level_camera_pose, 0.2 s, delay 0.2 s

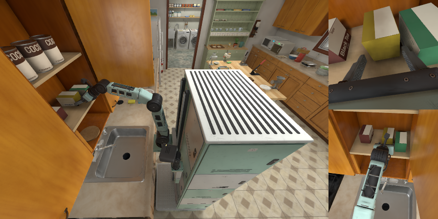R -580 517 645, -88 47 -1, -1 -1 100, 82. Camera 809, 0 69 73, 100 0 0
R355629411412547499499499600082

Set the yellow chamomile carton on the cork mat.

R349629411
